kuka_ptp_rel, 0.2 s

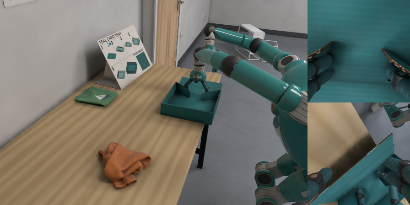R joints 85 85 -36 81 121 -101 -119, 515 -338 896, -14 51 -85, -77 48 41, 74, tips 0 -46 145, 12 45 147, -12 46 147. L joints 141 10 -107 47 -55 78 58, 550 -148 820, -1 0 -100, 100 -2 -1, 74, tips 0 46 146, 12 -45 147, -12 -45 147. Torso joints 323. Base. Camera 383 1286 1548, 24 -84 -48, -96 -29 3

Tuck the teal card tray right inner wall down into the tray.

R: PTP_REL {A1 -0.58, A2 -1.04, A3 0.04, A4 -3.90, A5 3.29, A6 -0.30, A7 4.21}
R: GRIP(62.8)
R: SET_thumb({thumb_x 0.0, thumb_y 4.6, thumb_z 0.0})
R: SET_index({index_x 0.0, index_y -4.1, index_z 0.0})
R: SET_middle({middle_x 0.0, middle_y -1.9, middle_z 0.0})
L: GRIP(75.1)
